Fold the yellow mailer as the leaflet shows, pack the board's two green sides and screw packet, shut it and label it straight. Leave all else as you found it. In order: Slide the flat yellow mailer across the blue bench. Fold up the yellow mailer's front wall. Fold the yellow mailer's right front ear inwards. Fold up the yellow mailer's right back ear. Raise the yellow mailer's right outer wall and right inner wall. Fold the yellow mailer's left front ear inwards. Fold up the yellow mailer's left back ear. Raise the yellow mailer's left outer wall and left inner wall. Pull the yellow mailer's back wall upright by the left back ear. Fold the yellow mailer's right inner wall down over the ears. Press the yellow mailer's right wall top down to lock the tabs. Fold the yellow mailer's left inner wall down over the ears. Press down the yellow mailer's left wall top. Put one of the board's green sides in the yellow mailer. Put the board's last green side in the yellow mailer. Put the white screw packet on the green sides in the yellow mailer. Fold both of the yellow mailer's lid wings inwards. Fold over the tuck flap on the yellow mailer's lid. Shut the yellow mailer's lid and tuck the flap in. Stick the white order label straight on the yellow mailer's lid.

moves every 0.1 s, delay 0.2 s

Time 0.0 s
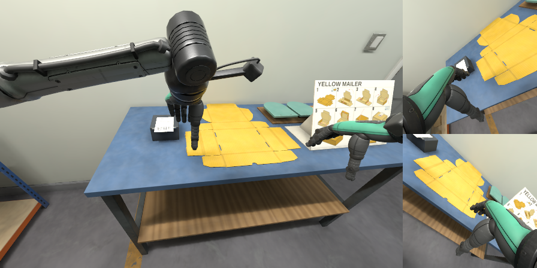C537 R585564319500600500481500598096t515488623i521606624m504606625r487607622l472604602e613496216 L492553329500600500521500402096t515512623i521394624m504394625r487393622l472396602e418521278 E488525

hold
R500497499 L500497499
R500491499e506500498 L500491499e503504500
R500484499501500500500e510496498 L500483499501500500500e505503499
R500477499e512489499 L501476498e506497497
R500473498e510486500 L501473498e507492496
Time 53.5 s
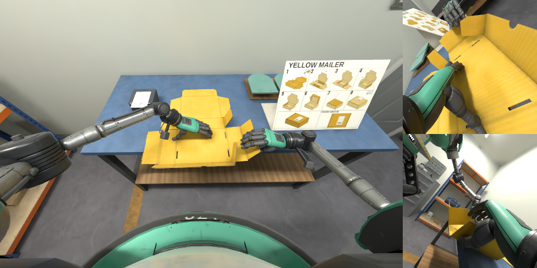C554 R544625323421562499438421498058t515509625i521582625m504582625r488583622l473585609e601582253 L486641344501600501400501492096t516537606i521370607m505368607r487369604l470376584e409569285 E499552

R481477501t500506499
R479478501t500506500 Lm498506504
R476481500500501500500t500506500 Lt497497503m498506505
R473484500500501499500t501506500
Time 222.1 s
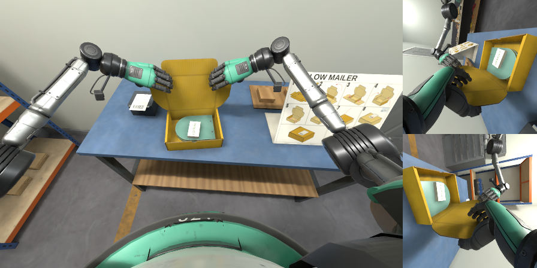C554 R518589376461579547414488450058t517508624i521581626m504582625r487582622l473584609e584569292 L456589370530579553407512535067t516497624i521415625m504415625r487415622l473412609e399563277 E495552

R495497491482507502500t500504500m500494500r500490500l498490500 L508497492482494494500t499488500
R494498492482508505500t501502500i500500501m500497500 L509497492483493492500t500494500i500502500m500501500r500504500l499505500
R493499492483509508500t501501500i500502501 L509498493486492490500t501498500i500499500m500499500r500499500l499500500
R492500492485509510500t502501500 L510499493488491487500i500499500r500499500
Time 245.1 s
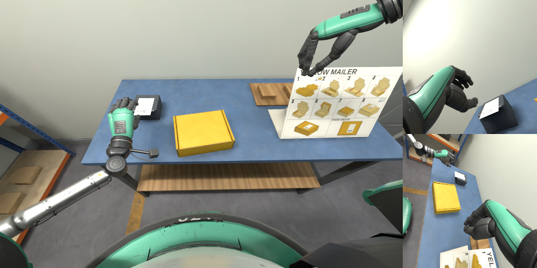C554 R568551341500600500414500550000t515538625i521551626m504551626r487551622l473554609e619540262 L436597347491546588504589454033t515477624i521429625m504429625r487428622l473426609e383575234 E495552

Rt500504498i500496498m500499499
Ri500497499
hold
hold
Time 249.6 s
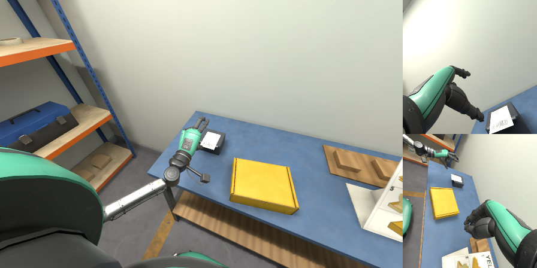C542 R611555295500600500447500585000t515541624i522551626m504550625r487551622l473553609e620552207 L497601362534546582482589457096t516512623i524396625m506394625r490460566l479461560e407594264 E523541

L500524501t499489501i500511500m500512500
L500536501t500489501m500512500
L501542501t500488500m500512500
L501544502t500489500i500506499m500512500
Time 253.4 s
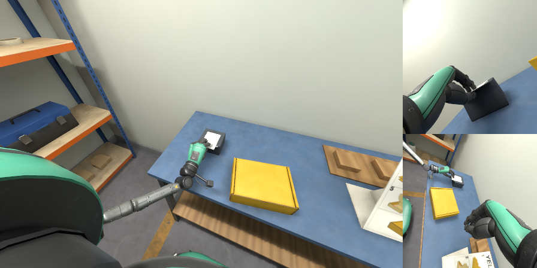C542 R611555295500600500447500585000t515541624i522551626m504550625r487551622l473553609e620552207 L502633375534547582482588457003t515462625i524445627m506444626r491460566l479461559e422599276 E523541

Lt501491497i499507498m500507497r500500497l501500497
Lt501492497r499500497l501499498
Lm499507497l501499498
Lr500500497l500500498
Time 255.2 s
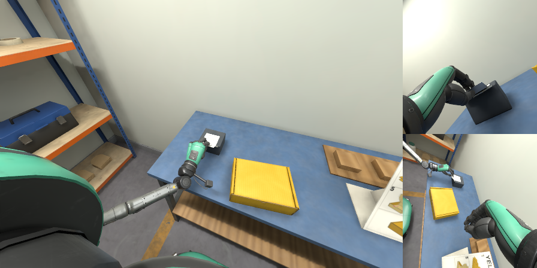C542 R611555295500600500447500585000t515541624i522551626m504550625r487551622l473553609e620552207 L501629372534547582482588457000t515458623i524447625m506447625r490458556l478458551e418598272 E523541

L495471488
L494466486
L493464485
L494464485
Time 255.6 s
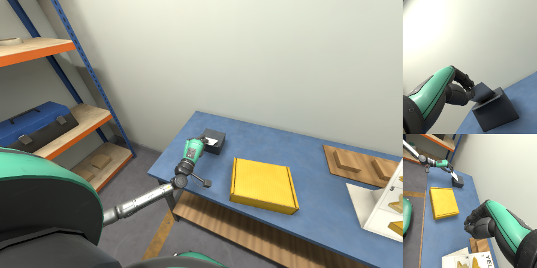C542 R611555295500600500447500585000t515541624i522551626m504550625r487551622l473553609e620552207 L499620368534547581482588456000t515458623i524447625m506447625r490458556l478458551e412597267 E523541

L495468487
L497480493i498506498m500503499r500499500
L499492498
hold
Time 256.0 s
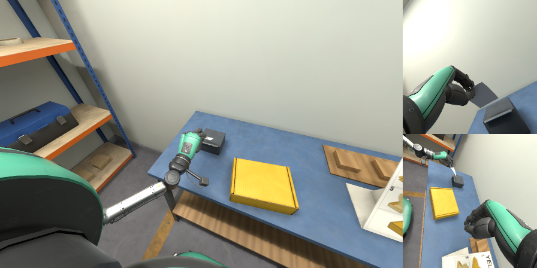C542 R611555295500600500447500585000t515541624i522551626m504550625r487551622l473553609e620552207 L496604361534547582482588456000t515458623i524447625m506447625r490458556l478458551e407594262 E523541

hold
hold
hold
L517498495
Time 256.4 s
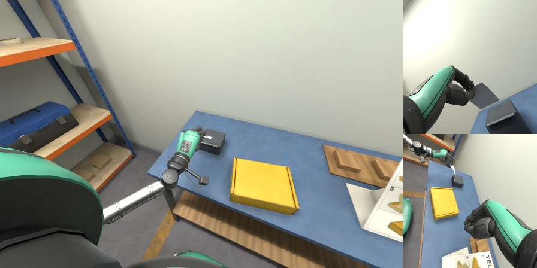C542 R611555295500600500447500585000t515541624i522551626m504550625r487551622l473553609e620552207 L496602361534547582482588457000t515458623i523447625m506446625r490457556l478458551e406594262 E523541

L535497491
L548495488
L553495486
L556495484
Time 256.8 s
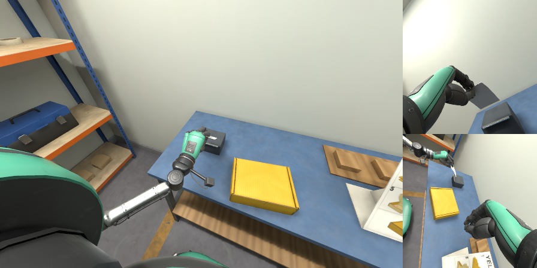C542 R611555295500600500447500585000t515541624i522551626m504550625r487551622l473553609e621552207 L503601359534547582482588456000t515458623i523447625m506446625r490457556l478458551e411597262 E523541

L555495484500501500500
L549495486
L540495489
L524497494
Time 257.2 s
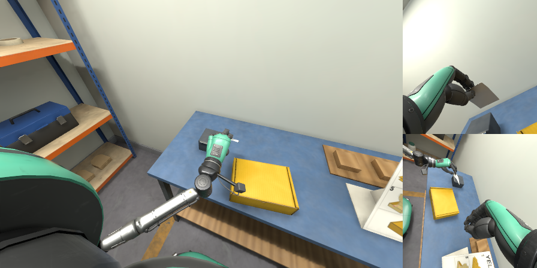C542 R611555295500600500447500585000t515541624i522551626m504550625r487551622l473553609e620552207 L525600353534547582482588457000t515458623i523447625m506446625r490457556l478458551e429604262 E523541

hold
hold
hold
hold
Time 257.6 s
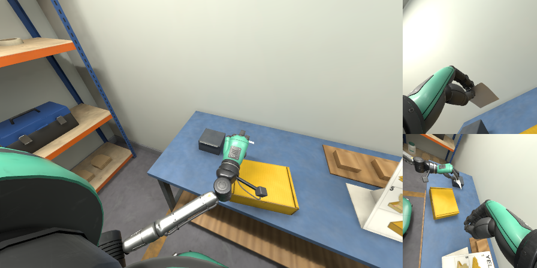C542 R611555295500600500447500585000t515541624i522551626m504550625r487551622l473553609e620552207 L536599350534547582482588457000t515458623i523447625m506446625r490457556l478458551e439606263 E523541

Lt500493498m500504498
B499496502
B497490505
B494482508
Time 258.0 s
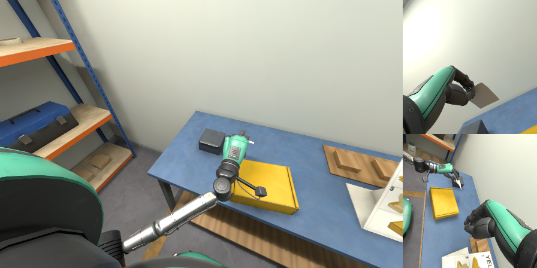C542 R611555295500600500447500585000t515541624i522551626m504550625r487551622l473553609e620552207 L536599350534547581482588457000t515458623i523447625m506446625r490457556l478458551e439606263 E523541

B492475511
B490468514
B489462517
B488458519
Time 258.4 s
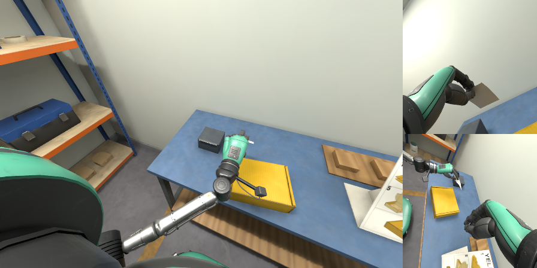C543 R611555295500600500447501585000t515541624i522551626m504550625r487551622l473553609e622552206 L536599350534547581482588456000t515459624i523447625m507447625r490457556l478458551e441606260 E523541

B487456520
B487455520
B487455520
B487456520
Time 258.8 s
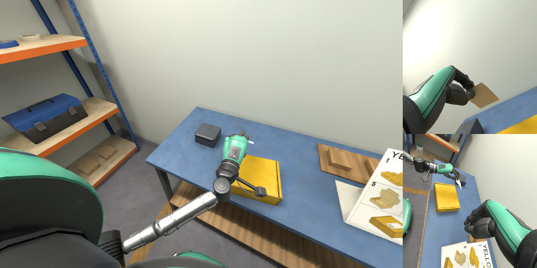C542 R611555295500600500447500585000t515541624i522551626m504550625r487551622l473553609e622552206 L536599350534547581482588457000t515459624i523447625m507447625r490457556l478458551e440606261 E523541

B488459519
L500500500 B489463517
B491468515
B492474512
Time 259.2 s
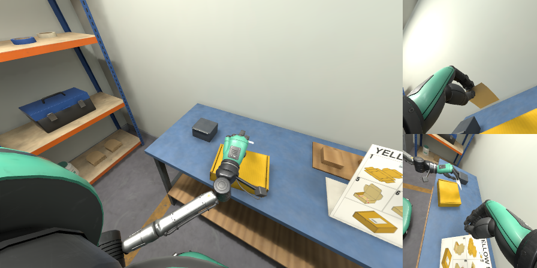C542 R611555295500600500447500585000t515541624i522551626m504550625r487551622l473553609e620552207 L536598350534547581482588457000t515459624i523447625m507447625r490457556l478458551e438606263 E523541

B494481508
B497489505
hold
hold
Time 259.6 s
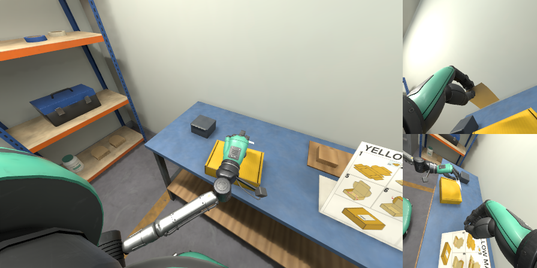C542 R611555295500600500447500585000t515541624i522551626m504550625r487551622l473553609e620552207 L536599350534547581482588457000t515459624i523447625m507447625r490457556l478458551e439606262 E523541

hold
hold
hold
hold
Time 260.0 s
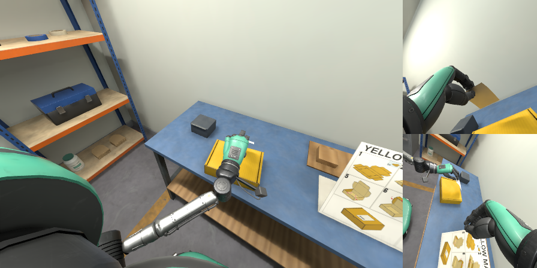C542 R611555295500600500447500585000t515541624i522551626m504550625r487551622l473553609e620552207 L536599350534547581482588456000t515459624i523447625m507447625r490457556l478458551e439606262 E523541

hold
hold
hold
hold
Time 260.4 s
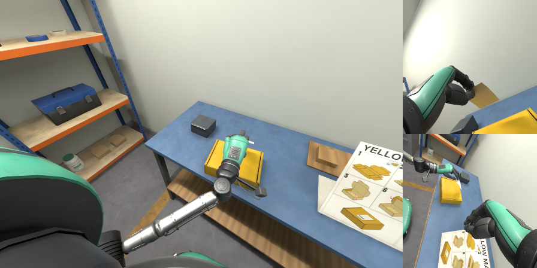C542 R611555295500600500447500585000t515541624i522551626m504550625r487551622l473553609e620552207 L536599350534547581482588457000t515459624i523447625m507447625r490457556l478458551e439606263 E523541

hold
E486508
E460522
E433537
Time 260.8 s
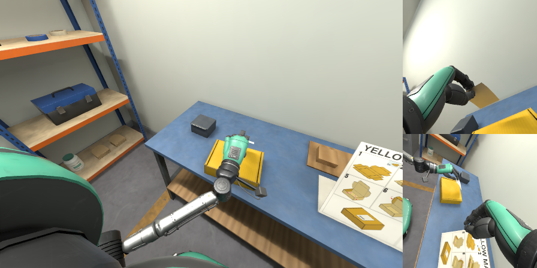C542 R611555295500600500447500585000t515541624i522551626m504550625r487551622l473553609e620552207 L536599350534547581482588457000t515459624i523447625m507447625r490457556l478458551e439606262 E523541

E420544
E430538
hold
hold
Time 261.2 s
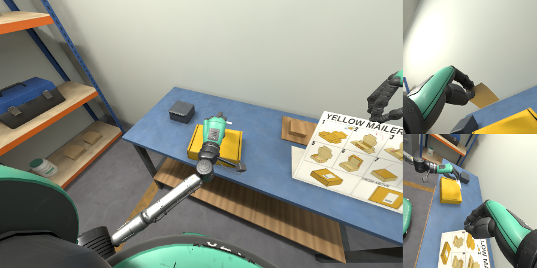C549 R595553319500600500430500572000t515541624i522551626m504550625r487551622l473553609e622550235 L510596357516547587492588454000t515459624i523447625m507447625r490457556l478458551e433604251 E511548

hold
hold
hold
hold
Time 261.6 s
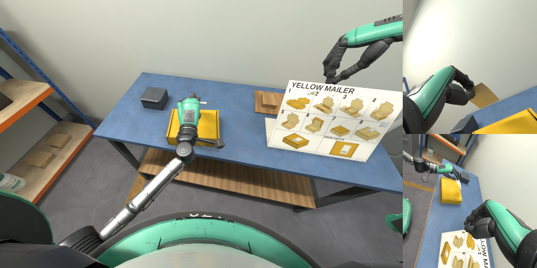C554 R580552334500600500420500561000t515541624i522551626m504550625r487551622l473553609e621549255 L491595359503547588499588453000t515459624i523447625m507447625r490457556l478458551e431602242 E502552

hold
R490511506500498500500 L501511499
R480523513500495500500 L501522498
R471533519500493500500 L502528497
R468536522500492500500 L501524498
R466538522500492500500 L501515498
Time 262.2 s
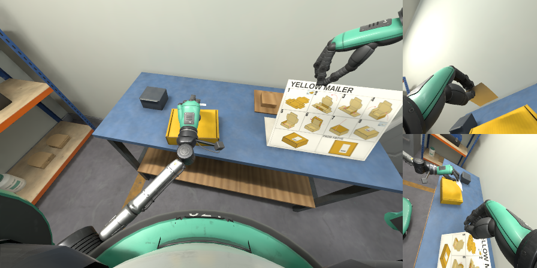C554 R576556337500600500418500558000t515541624i522551626m504550625r487551622l473553609e619551258 L491599358503547588499588453000t515458624i523447625m507447625r490457556l478458551e431602242 E502552

R466538521501492500500
R467539521501492500500
R467538521501492501500 L500500500
R467538522500492501500
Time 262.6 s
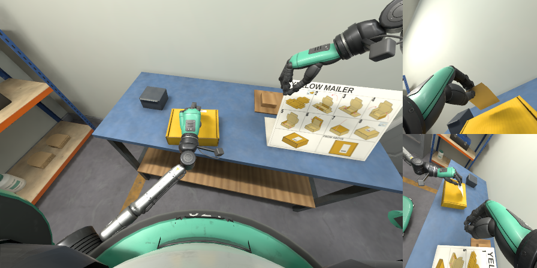C554 R563571345500600499412501548000t515541624i522551626m504550625r487551622l473553609e611559266 L492606357503547588499588453000t515458624i523447625m507447625r490457556l478458551e430602242 E502552

R467538522500492500500
R467538522501492500500
R467538522501492500500
R467538522501492500500
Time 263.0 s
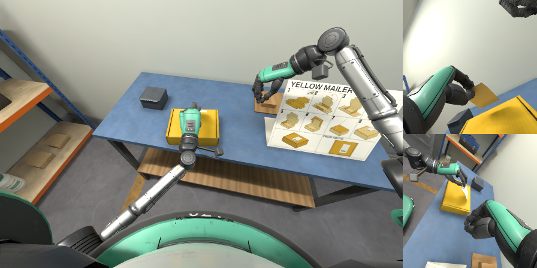C554 R549588354500600499407500537000t515541624i522551626m504550625r487551622l473553609e601566275 L492606357503547588499588453000t515458624i523447625m507447625r490457556l478458551e431602242 E502552

R467537521501492500500
R471533519501493500500
R476527516501494500500
R486515510
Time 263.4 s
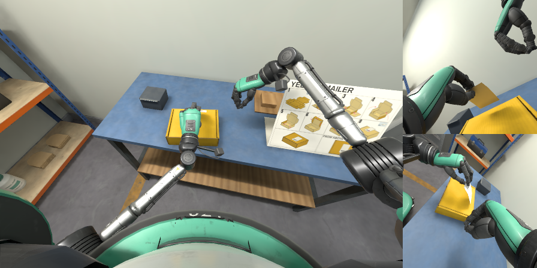C554 R537602362500600499404500527000t515541624i522551626m504550625r487551622l473553609e588570284 L492606357503547588499588453000t515458624i523447625m507447625r490457556l478458551e431602242 E502552

R495506503
hold
hold
hold
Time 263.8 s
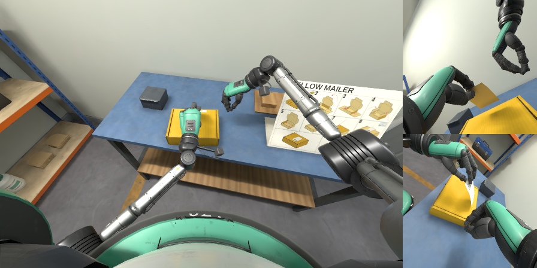C554 R529611368500600500402500521000t515541624i522551626m504550625r487551622l473553609e580570288 L492606357503547588499588453000t515458624i523447625m507447625r490457556l478458551e431602242 E502552

hold
L500508503500499499500
L500516505500497498500
L500518505500497498500
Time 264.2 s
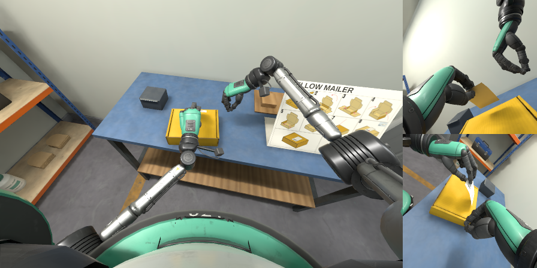C554 R529611368500600500402500521000t515541624i522551626m504550625r487551622l473553609e580570288 L492606357503547588499588453000t515458624i523447625m507447625r490457556l478458551e430602242 E502552

R498500500 L501514502
R485504502 L500512499
R470509504500499500500 L500512496
R457513505 L499512495
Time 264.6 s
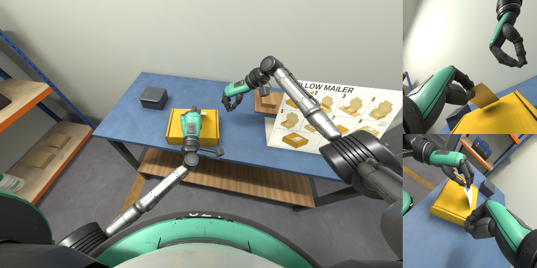C554 R529611368500600500402500521000t515541624i522551626m504550625r487551622l473553609e580570288 L491612359501547588502588453000t515458624i523447625m507447625r490457556l478458551e432602244 E502552

R451514505 L499513493t502492498i499504498m499505498
R449515505 L499513492
R450515505 L500513492
R456517505 L500513494
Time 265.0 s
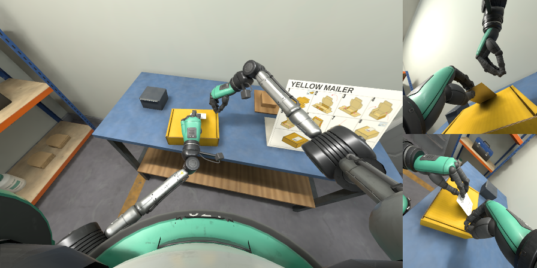C554 R516615369500600500402500520000t515541624i522551626m504550625r487551622l473553609e570571292 L491617358501547588502588453000t515458624i523447625m507447625r490457556l478458551e432602244 E502552

R464519504 L500514494
R478519503 L500514495
R490517501 L500513496
R499516500 L500508498
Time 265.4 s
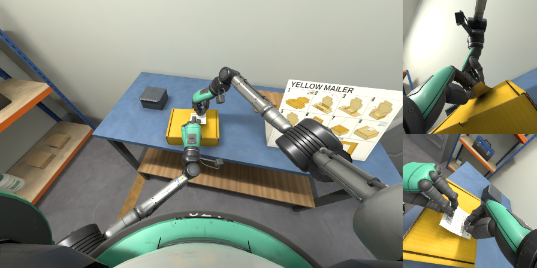C554 R495623372500600500402501520000t515541624i522551626m504550625r487551622l473553609e555569295 L491623354501547588502588453000t515458624i523447625m506447625r490457556l478458551e431602243 E502552

R500515499
R501513499t501508497i499494498m500498499
Rt502520492i498488496m501495498
Rt504531485i498483492m501492496 L500501501
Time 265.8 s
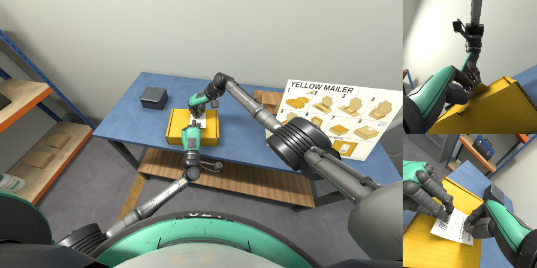C554 R492628373500600501402500520000t515541624i522551625m504550625r487551622l473553609e550568296 L491627354501546589502589453000t515458624i523447625m506447625r490457556l478458551e431602244 E502552

Ri498483492
Rt505529485 Lt500493498i500504499m500504499
L500499502t500498499i500501499m500501499
L500497502t500501500i500499500m500499500
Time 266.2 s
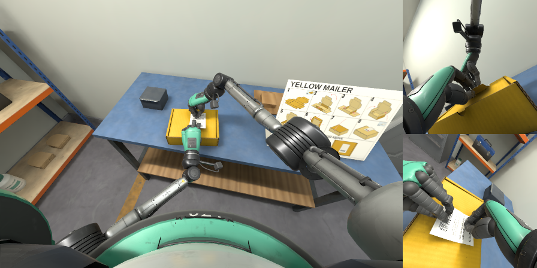C554 R492628373500600501402500520000t514543623i520549625m505548624r487551622l473553609e550568296 L491627354501547589502588453000t515459624i523447625m506447625r490457556l478458551e431602244 E502552

L500496503t500501500i500498500
L500496504t500502500i500498500m500498500
L500496504t500503500i500497500m500497500
L500496504t500507500i500494500m500494500r500501501l500501501
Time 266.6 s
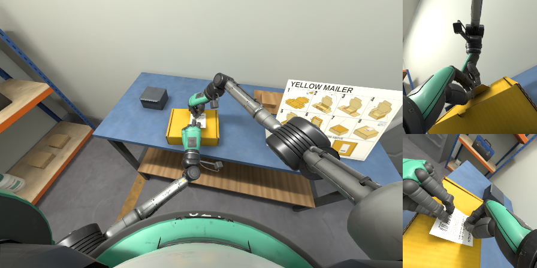C554 R492628373499600501402499520000t514544623i521549625m505548624r487551622l473553609e550568296 L491626354501547588502588453000t515460624i523446625m506446625r490457556l478458551e431602244 E502552

L500497504t500514500i500488501m500489500r500500503l500500503
L500497504t501520499i500485501m500486500r500502506l500501504
L500497504t501519498r500501503l501502506
L500497503t501514498r500503504
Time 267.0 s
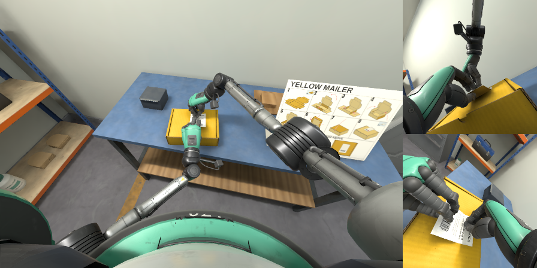C554 R492628373499600501402499520000t514544623i521549625m505548624r487551622l473553609e550568296 L491624355501547588502588453012t514466624i523440625m506440625r490458557l478459552e431602244 E502552

L500498502r500502504l501501502
Ll500500502
Lt501500501
Lt501498501r500499502
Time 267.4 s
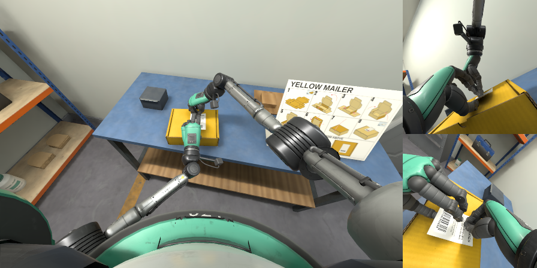C554 R492628373499600501402499520000t514544623i521549625m505548624r487551622l473553609e550568296 L491623356501546589502589454041t515485623i523429626m506429625r490460563l478461557e432602245 E502552

Lt500496501l501500501
Lt500495501
Lt500495501
L500501501t501495501
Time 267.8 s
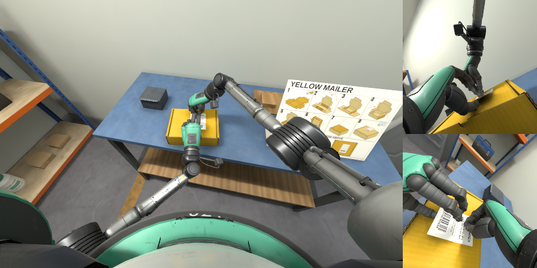C554 R492628373499600501402499520000t514544623i521549625m505548624r487551622l473553609e550568296 L491622356501547589502588453040t515484624i523428626m506429625r490460566l478460559e432602245 E502552

L500501497
L500500492t501497500
L500500489t500498500
L499501490t499500500
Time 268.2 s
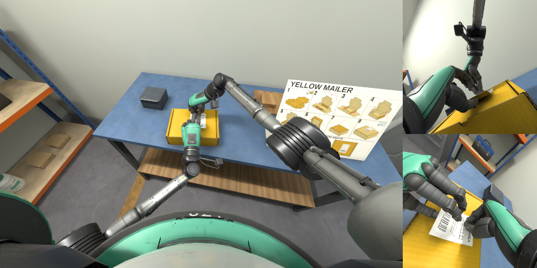C554 R492628373499600501402499520000t514544623i521549625m505548624r487551622l473553609e550568296 L491623355501547588502588453035t515479625i523428626m506429625r490460566l479460559e431602244 E502552

L499501490
L499501491
L499501494
hold
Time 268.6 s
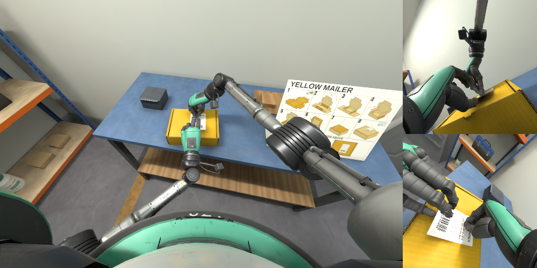C554 R492628373499600501402499520000t514544623i521549625m505548624r487551622l473553609e550568296 L491622351501547588502588453034t515477625i523428626m506429625r490460566l479460559e430602241 E502552

hold
hold
L500501502
hold
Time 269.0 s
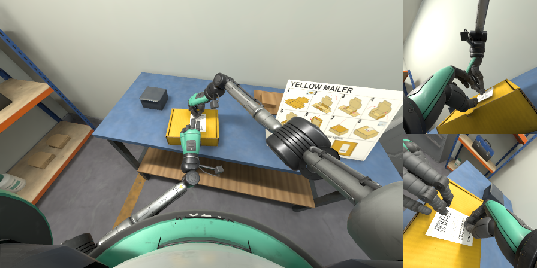C554 R492628373499600501402499520000t514544623i521549625m505548624r487551622l473553609e550568296 L491622348501547588502588453034t515478625i523428626m506429625r490460566l479460559e429602239 E502552

L500502503
L500502504
hold
hold
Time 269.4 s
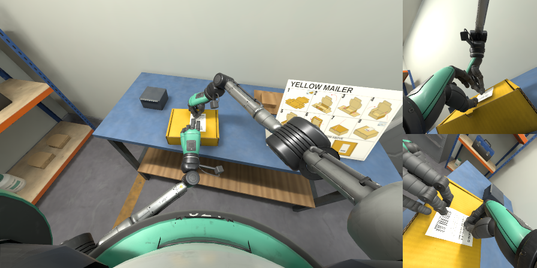C554 R492628373499600501402499520000t514544623i521549625m504548624r487551622l473553609e550568296 L491623348501547588502588453034t515478625i523428626m506429625r490460566l479460559e429602239 E502552

hold
R504501500 L499493491
R506491499 L496484481
R504487493 L485478479
